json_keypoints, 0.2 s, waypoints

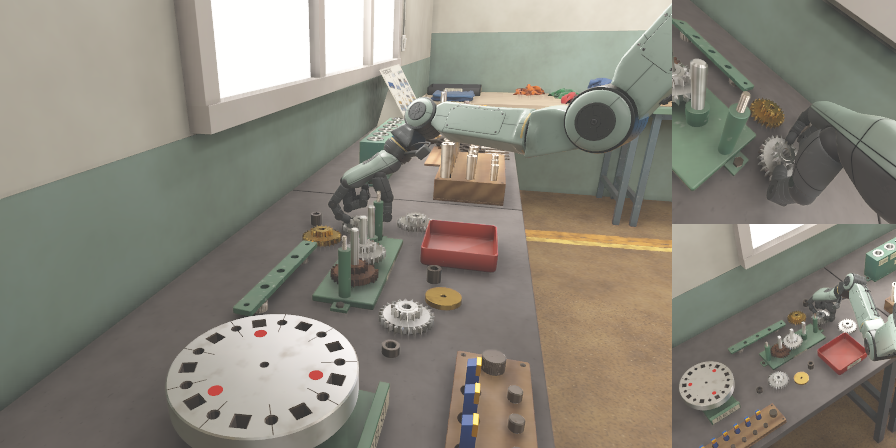R 696 -163 12, 2 10 -100, 96 28 4, 25, tips 22 26 130, 22 87 132, 8 54 76, -14 51 67. Base. Camera 417 767 395, 32 -87 -37, -94 -34 -1
{"arm": {"points": [694.0, -174.7, 131.4, 674.2, -169.4, 11.0, 717.7, -156.7, 12.9], "thumb": [22.0, 25.7, 129.7], "index": [22.1, 86.6, 131.8], "middle": [8.2, 53.7, 76.3], "ring": [-13.6, 51.1, 67.1]}, "base": [0.0, 0.0, 0.000]}

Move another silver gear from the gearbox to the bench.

{"arm": {"points": [693.1, -175.1, 141.3, 669.6, -170.9, 20.7, 720.6, -156.0, 23.0], "thumb": [21.0, 19.7, 131.7], "index": [21.1, 92.6, 131.8], "middle": [8.2, 52.7, 82.2], "ring": [-13.6, 49.1, 73.1]}, "base": [0.2, 0.0, 0.000]}
